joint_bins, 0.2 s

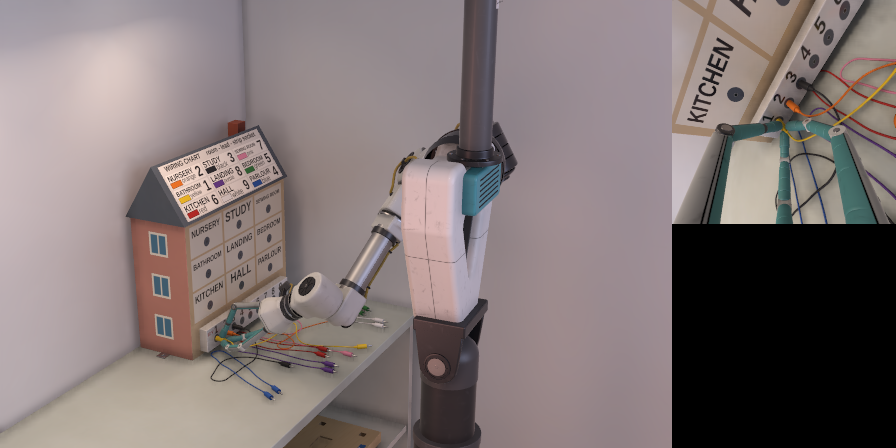R joints 61 53 -120 101 -23 -55 -56, 622 -253 38, 84 -3 -54, -54 2 -84, 5, tips 0 -9 198, 7 5 199, -7 5 199. Torso joints 523. Base. Camera -472 1439 1011, 41 -85 -33, -90 -43 -1

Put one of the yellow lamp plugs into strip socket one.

128 128 128 128 128 128 128 30 128 123 129 133 131 129 123 131 129 128 128 128 128
